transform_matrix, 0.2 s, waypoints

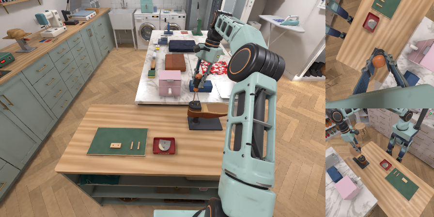R 642 -38 343, -12 18 -98, 73 69 4, 32. Base. Camera 2 136 765, 72 1 -69, 2 -100 0
matrix: -0.679 0.725 -0.116 0.642 0.703 0.687 0.184 -0.038 0.213 0.044 -0.976 0.343; gripper: 0.032
base: 0.000 0.000 0.000

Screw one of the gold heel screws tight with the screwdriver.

matrix: -0.677 0.727 -0.115 0.643 0.704 0.685 0.185 -0.038 0.213 0.044 -0.976 0.336; gripper: 0.000
